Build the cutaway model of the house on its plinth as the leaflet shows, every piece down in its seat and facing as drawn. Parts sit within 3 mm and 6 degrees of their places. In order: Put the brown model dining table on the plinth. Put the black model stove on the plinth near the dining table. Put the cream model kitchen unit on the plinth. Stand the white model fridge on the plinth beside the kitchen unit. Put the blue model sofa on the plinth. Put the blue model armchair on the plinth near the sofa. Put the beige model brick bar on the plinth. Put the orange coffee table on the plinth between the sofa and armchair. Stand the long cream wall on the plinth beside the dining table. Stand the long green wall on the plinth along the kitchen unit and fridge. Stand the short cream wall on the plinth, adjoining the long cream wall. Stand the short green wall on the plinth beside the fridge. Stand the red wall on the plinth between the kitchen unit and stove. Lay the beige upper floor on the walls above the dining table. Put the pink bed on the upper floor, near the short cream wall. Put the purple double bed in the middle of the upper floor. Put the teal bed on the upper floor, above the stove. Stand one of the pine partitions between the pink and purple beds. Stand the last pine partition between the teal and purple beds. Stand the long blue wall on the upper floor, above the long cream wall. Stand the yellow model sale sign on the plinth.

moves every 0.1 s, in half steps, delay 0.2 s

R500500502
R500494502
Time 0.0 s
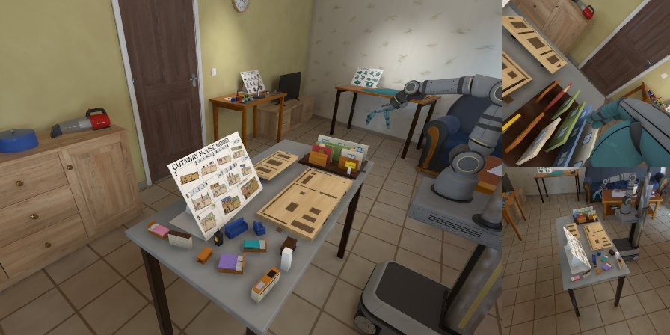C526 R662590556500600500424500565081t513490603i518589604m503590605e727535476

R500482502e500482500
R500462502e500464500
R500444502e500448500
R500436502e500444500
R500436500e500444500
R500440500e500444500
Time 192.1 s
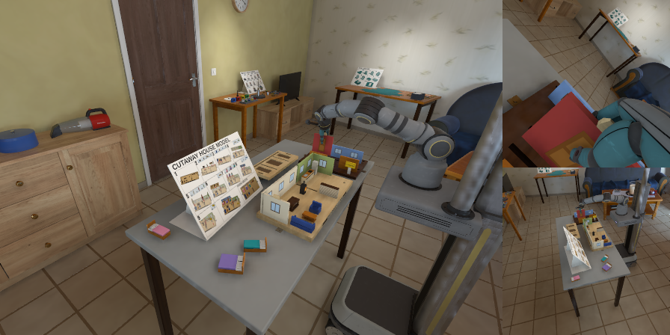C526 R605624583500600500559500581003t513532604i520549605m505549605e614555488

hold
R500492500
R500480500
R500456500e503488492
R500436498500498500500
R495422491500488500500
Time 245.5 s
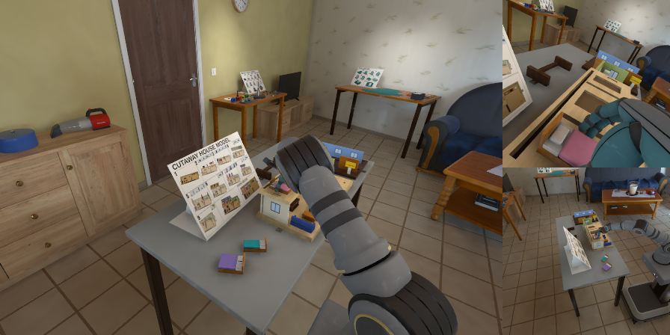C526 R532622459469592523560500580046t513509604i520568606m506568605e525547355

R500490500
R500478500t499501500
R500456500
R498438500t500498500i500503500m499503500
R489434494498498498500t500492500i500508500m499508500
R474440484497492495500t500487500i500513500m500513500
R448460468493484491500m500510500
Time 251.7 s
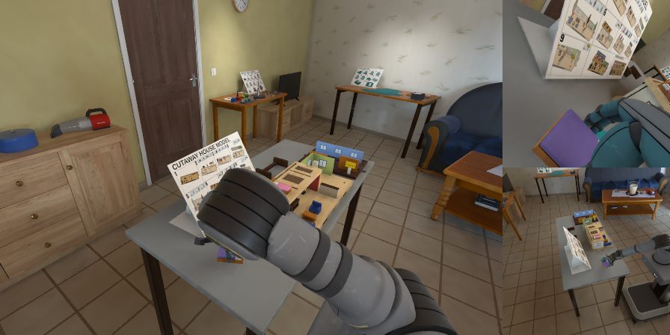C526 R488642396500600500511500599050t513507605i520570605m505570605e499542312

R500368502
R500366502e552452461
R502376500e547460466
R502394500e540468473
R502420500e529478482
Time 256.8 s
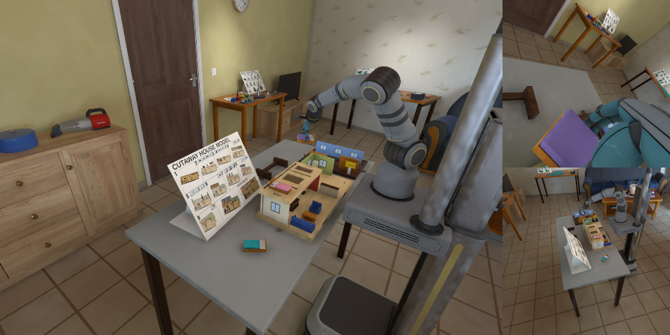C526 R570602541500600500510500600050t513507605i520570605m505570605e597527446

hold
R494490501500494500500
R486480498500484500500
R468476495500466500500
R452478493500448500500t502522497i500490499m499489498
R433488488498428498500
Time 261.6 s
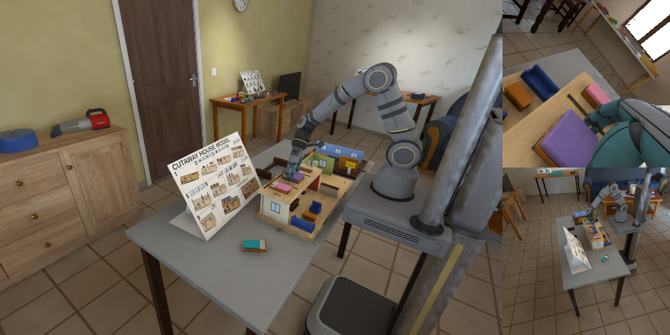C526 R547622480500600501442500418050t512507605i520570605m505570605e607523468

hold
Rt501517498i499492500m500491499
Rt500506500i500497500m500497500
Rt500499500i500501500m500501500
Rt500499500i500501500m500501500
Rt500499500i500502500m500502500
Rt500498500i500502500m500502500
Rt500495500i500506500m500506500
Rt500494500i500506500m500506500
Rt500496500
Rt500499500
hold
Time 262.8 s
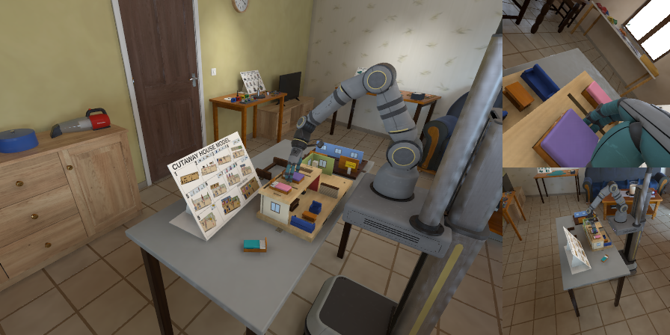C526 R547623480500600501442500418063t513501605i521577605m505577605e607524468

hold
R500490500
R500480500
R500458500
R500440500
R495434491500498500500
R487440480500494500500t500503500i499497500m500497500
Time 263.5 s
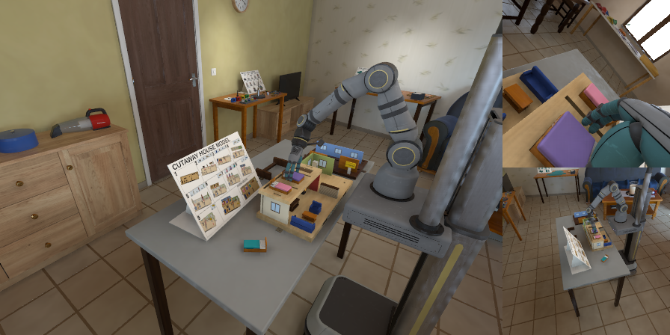C526 R547620480500600501442501418066t512500605i521579605m505579605e608523467

R472458456500486500500t500505500i499495500m500495500
R457476431498480500500i500495500
R439490400498472500500t500505500i500495500m500495500
R426496378498468500500i500498500m500498500
R417502363500464500500t500510500i500495500m500495499
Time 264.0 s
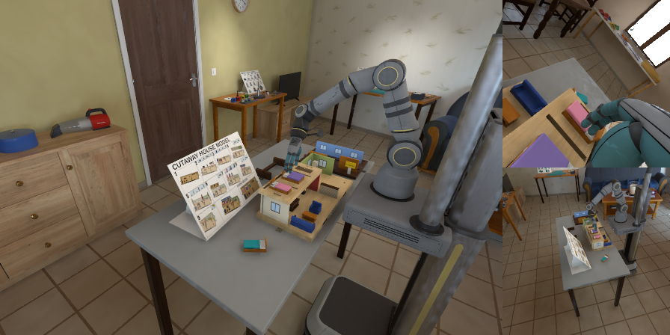C526 R544610474500600501447501415058t513504605i520574605m505575605e611520463

R413510356500462500500t500502500i500499500m500499500
R414528354498460502500t500499500
R414548354498460502500e405564470
R413576356498462502500i500501500
R417598361500464502500
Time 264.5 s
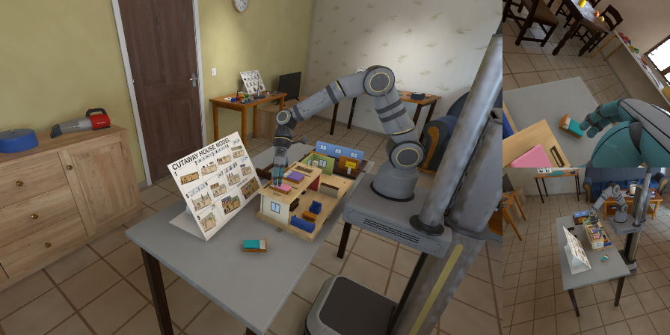C526 R527611448500600501470501405049t513509605i520571605m505571605e599526461

R427616376500468502500
R440622398498472502500
R458616429498480502500
R472602456498488502500
R485576478500494502500
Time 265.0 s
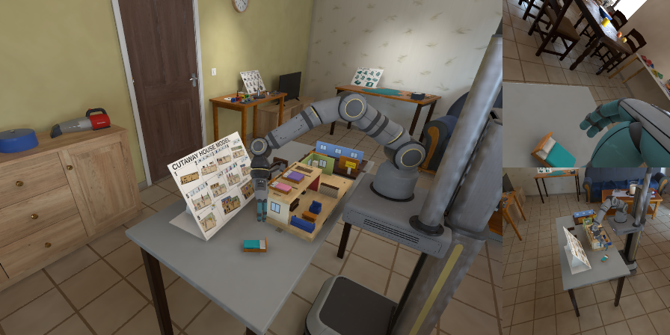C526 R512627423501600500492500400051t513507605i520571605m505571605e579546453

R495550491
R498526500
hold
hold
R502500502
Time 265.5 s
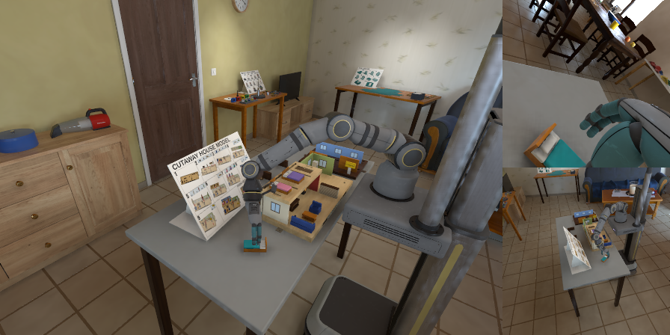C526 R507644415500600500500500400051t513507605i520571605m505571605e572560450

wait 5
R502498502
hold
hold
hold
R500506502
R500518502t500502500i500497500m500497500
R500536502t500503500i500498500m500498500
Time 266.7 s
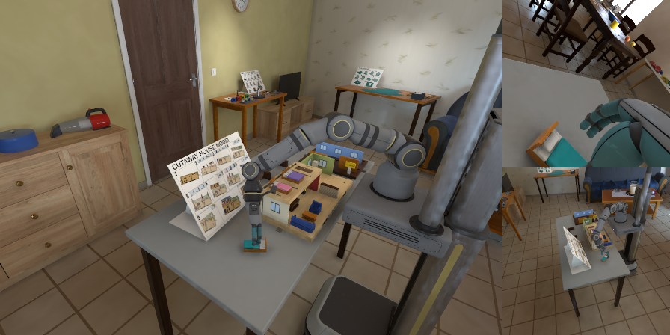C526 R508645415500600500500500400051t513507605i520571605m505571605e572560451

R500550502t501510499i500495500m500495499
R500550500t500502500i500499500m500499500
R500540500t500499500
hold
R502510502
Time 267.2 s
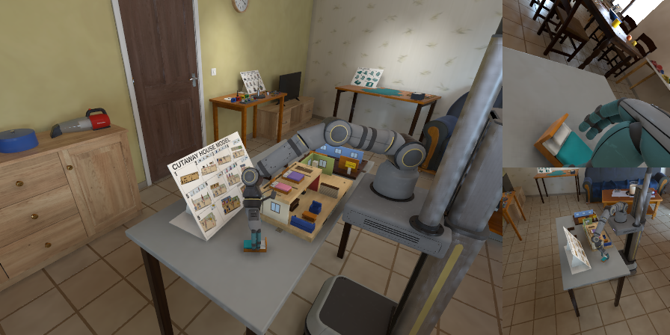C526 R507652415500600500500500400042t513513604i520568605m505568605e571565451

hold
Rt500503500i500497500m500497500
Rt500509500i500492500m500491500
Rt500502500i500499500m500499500
Rt500509499i500496500m500496499
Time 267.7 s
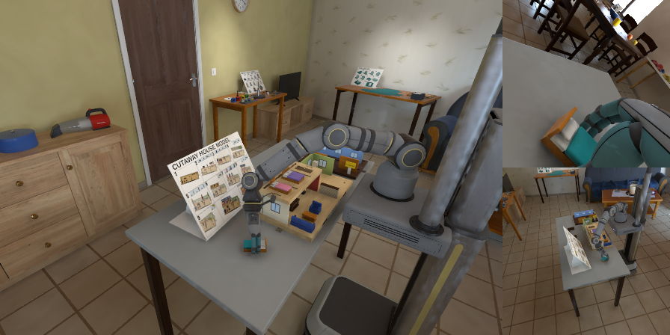C526 R507655415500600500500500400045t513510604i520568605m505568605e570567451

Rt500503500i500496500m500496500
Rt500504500i500495500
Ri500498500m500499500
Rt501513497i499496499m500496498
Rt502520495i499492498m500493497
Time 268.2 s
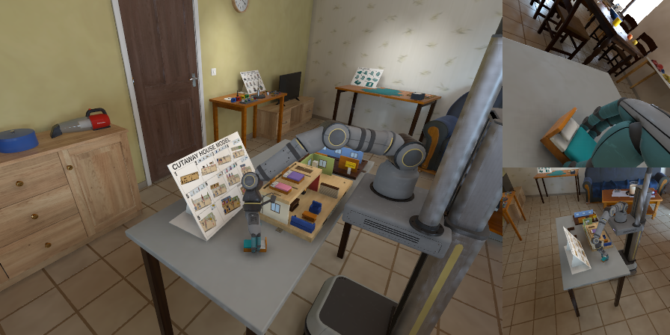C526 R507655415500600500500500400033t513516605i520562606m505562605e570567451

Rt502520495i499491498m500492497
R500496500t502520495i499489498m499490497
R500490500
R500478500
R502462502m500490497
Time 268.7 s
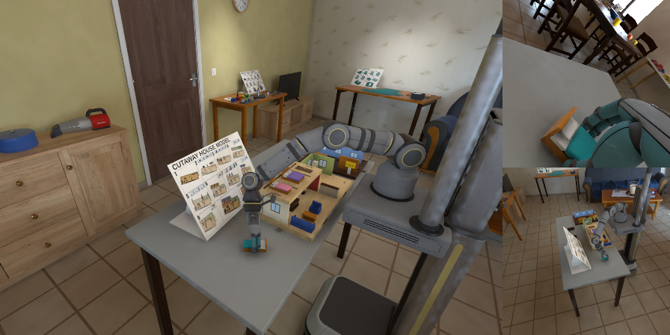C526 R507655415500600500500500400031t513518604i520562605m505562605e570567451

R502448502
R502448502
R502456500
hold
R502486500
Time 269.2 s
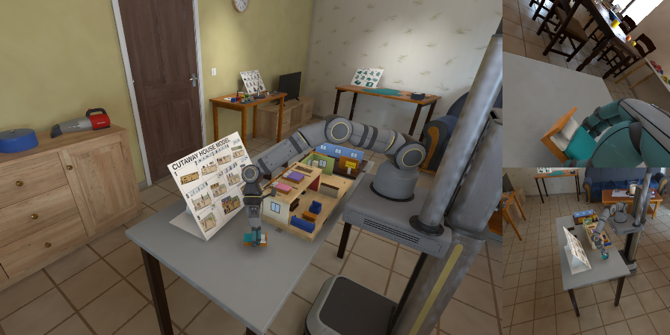C526 R507647415500600500500500400031t513518604i520562605m505561605e571562451

R500494502
hold
hold
hold
R503490507500508500500e507482497
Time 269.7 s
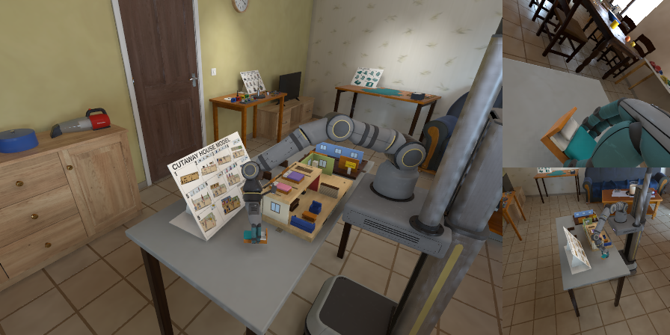C526 R507645415500600500500500400031t513518604i520562605m505561605e572560451

R506476515500516500500e514462502
R512452528500534500500e531428510
R518430543500550500500e548402519
R526404558500570500500e574376521
R532384571500584500500
R537370580500594498500
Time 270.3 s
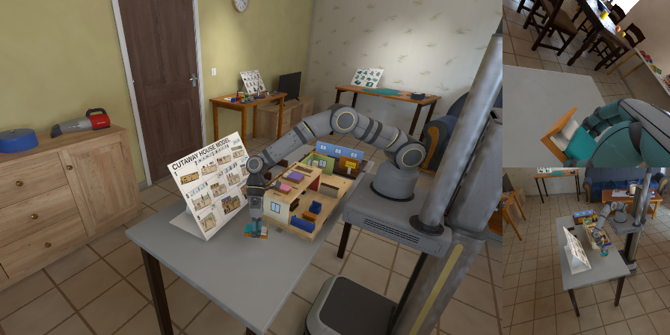C526 R509639418500600500485500401031t513518604i520562605m505561605e576551452

R538368584498598498500t501520494
R540378585498600498500
R541394583498600498500
R541418583498600498500
R541442583498600498500
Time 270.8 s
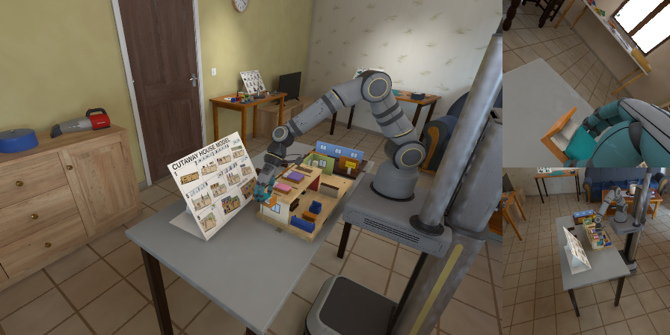C526 R515617432500600500435500424031t513518604i520562605m505561605e598526454

R543466583500598498500
R543484581500596500500
R542494575500590500500
R539498568500586500500
R539498568500584500500
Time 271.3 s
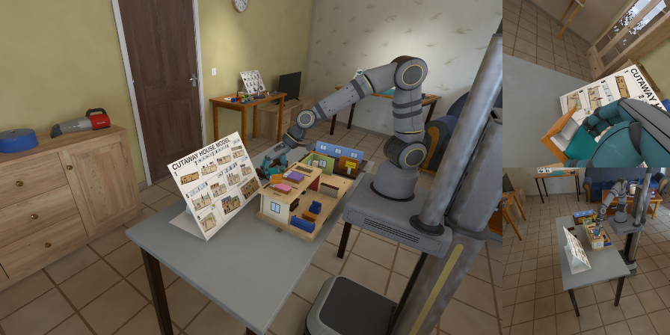C526 R524603450501600498400500491030t513518604i520562605m505562605e617517450

R542498573500590500500
R545498579502594502500
R549498584504598503500
R552496586504600501500
R555496585504600501500
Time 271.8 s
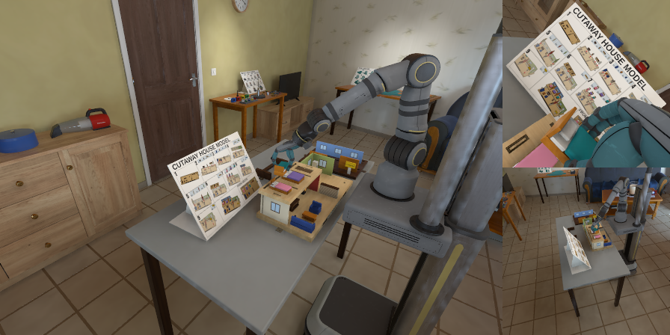C526 R533603463499600496413501550030t513518604i520562605m505562605e625515450

R557498585502600500500
R559498583502600500500
R561498583502600498500
R561498581502600498500
R561500581502598498500e460510482
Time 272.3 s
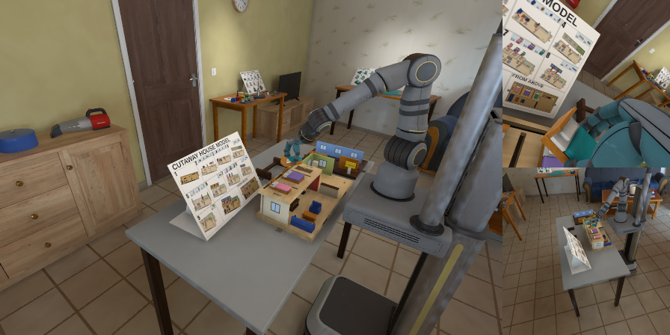C526 R545603480496600497465501594030t513518604i520562605m505562605e625515451

R561504579502596498500
R558516573502588498500
R550534562504576499500
R538554548502560500500
R526570532502540500500
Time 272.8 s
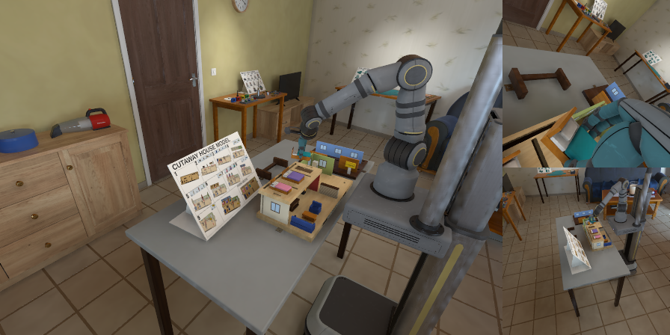C526 R557604495495600500531501595030t513518604i520562605m505562605e618517448

R515572520500522500500
R507560509500510500500
R503540505
hold
hold
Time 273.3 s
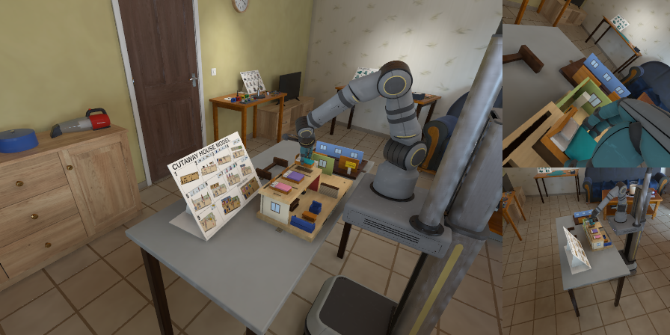C526 R562616502496600503556500583030t513518604i520562605m505562605e605522445

hold
hold
R500502502502500500500
R500506502
R500508502504500499500
R500508502
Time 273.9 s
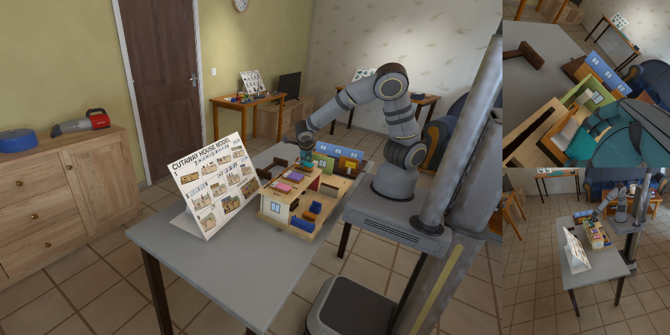C526 R563619502496600503557500582030t513518604i520562605m505562605e603523445

R500508502
R500508502
R502508500
R504506501
R504504501498500500500
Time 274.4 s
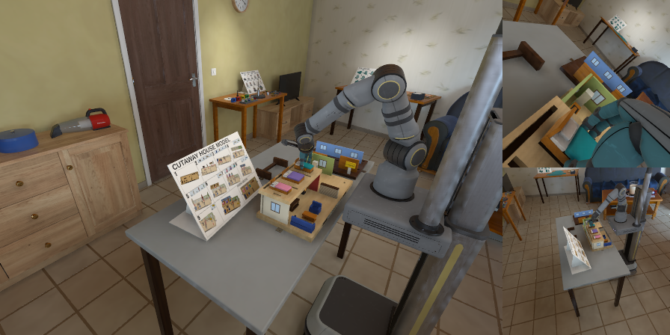C526 R563621502496600505557498582030t513518604i520562605m505562605e601524444

R502504500497500495500
R500506502495500493500
R497506504
hold
R500502502
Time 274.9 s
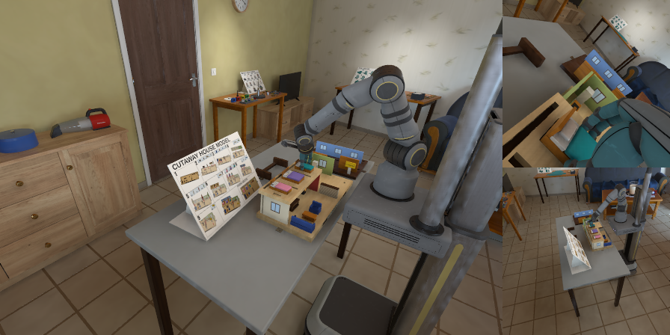C526 R563623502499600503557498582030t513518604i520562605m505562605e600525444

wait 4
R500502502
hold
hold
Rt501516496i499491498m500492498
Rt500506499i500497499m500497499
Rt500499500i500501500m500501500
Rt500499500i500501500m500501500
Rt500499500i500502500m500502500
Rt500498500i500502500m500502500
Rt500494500i500505500m500505500
Rt500492500m500505500
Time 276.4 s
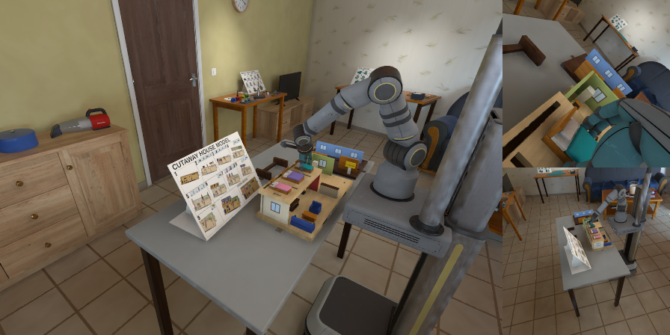C526 R563623502499600502557498582035t513516604i520564605m506564605e599525444

Rt500492500m500503500
Rt500494500
hold
hold
Rt501500500
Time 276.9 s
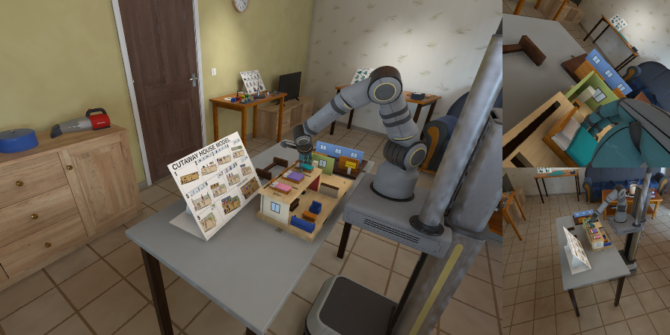C526 R563623502499600502557498582048t512508604i520568605m506568605e599526444

hold
Rt500502500
Rt500503500
hold
R502496502
R502488502t500502500
R502470502
R500448502
R503432505
R512428512t499500500
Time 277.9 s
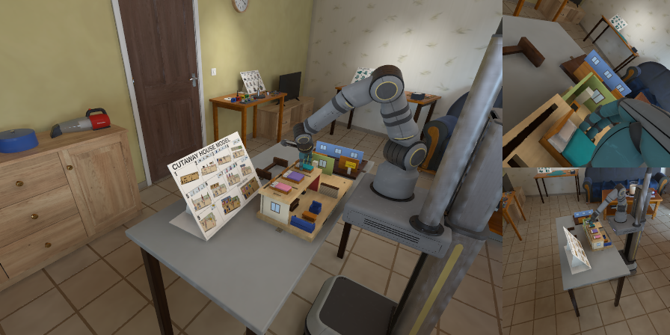C526 R563622502499600502557498582046t513510604i520568605m506568605e600525444

R529438526t500505500i500495500m500495500
R552458548498502500500t500511500i500489500m500489500
R577478570t500506500i500494500m500494500
R604492592t500506499
R622498604t500499500i500498500m500499500
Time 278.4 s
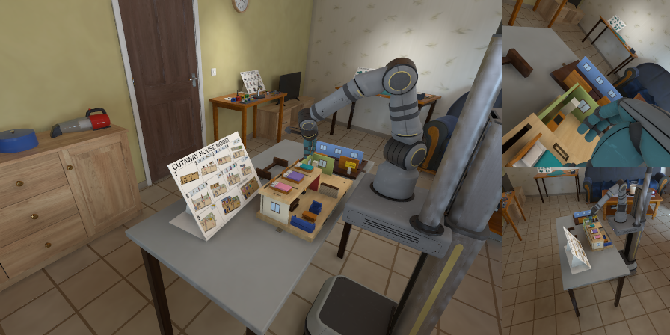C526 R568609506499600502557499582032t513517604i520562606m506562605e610519448

R631500612t500503500i500495500m500495500
R635500612
R639500613498502500500t500503500
R642502611t500504499i500497499m500498499
R642504609t501511497i499494498m500495498
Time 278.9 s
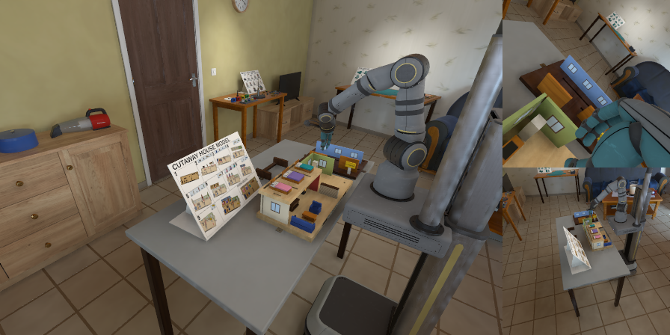C526 R592608527499600501558500582023t513520604i520557606m506557605e621516455

R642512607t500499500i499500500m499500500
R643528605500500498500t500503500i500499500m500498500
R635552598t499496502i501503501m500503501
R621578588
R595596570
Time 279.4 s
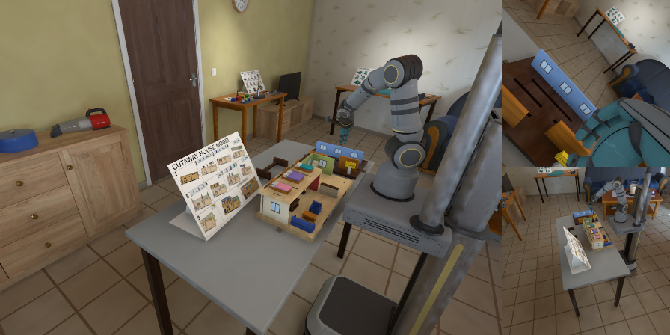C526 R621611548499600499559501581016t513525603i519554605m505554604e619518461

R568602548502502500500i500501500
R540592528
R518568515
R505544507
hold
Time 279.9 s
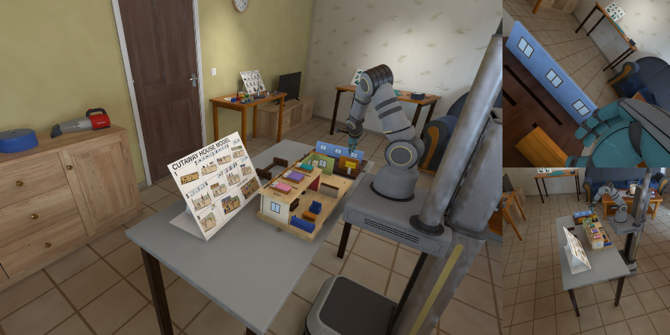C526 R638628559500600499559501581021t513523605i520556605m505556605e610527480

hold
hold
R500502500
hold
hold
R500506500
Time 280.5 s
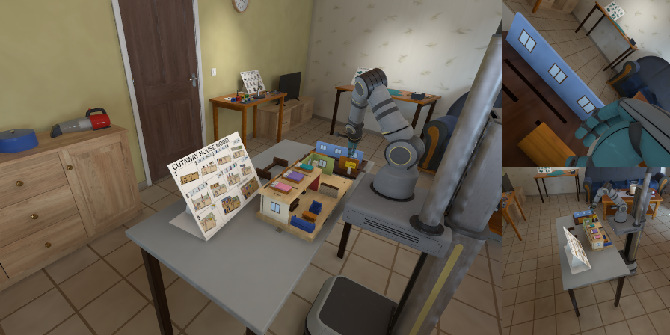C526 R638632560499600500559500581021t513523605i520556605m505556605e608531484

R500512500
R500528502498498498500
R498544502
R498556502
R500560500
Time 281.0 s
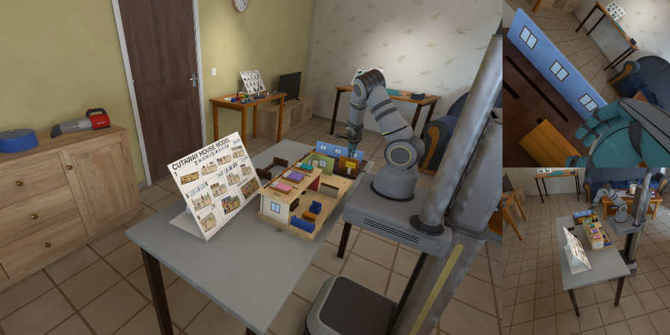C526 R638635560500600500559500581021t513523605i520556605m505556605e607532485

R500550500
R500536500
R500520500
hold
hold
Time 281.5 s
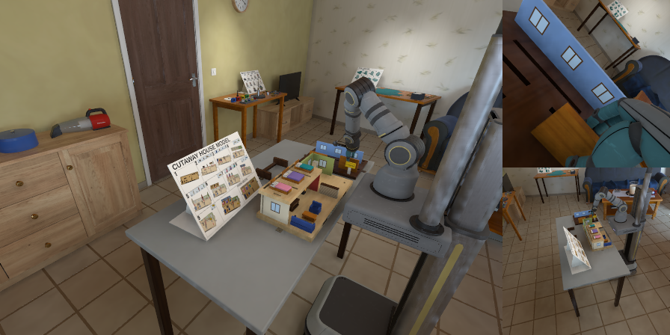C526 R638645560500600499559500581021t513523605i520556605m505556605e602539490

Rt500503500i500498500m500498500
Rt500506500i500496500m500496500
Ri500496500m500496500
Rt500505500i500495500m500496500
Rt500505500i500495500m500496500
Rt500505500i500495500m500496500
